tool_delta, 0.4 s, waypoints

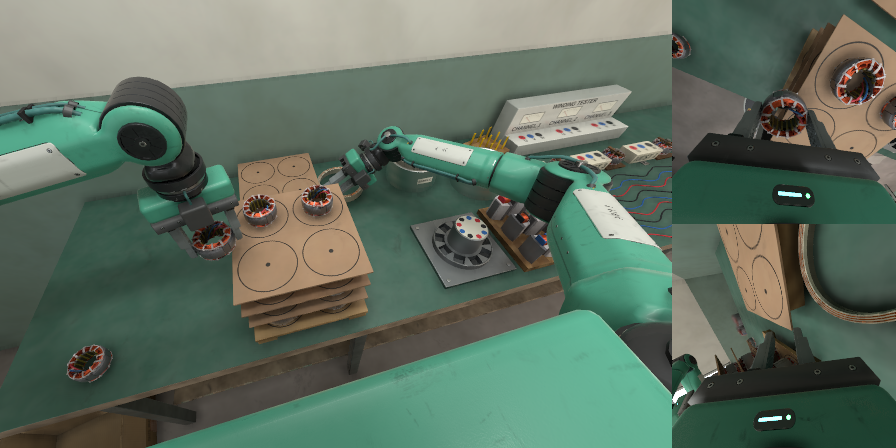R -15 523 561, -79 57 -22, 55 82 15, 28. L -201 360 266, 0 100 -1, 86 1 51, 64. Base. Head -16 50. Camera 605, 0 77 64, 100 0 0

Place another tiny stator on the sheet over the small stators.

R500500500 L434634476500501500490 B500500500
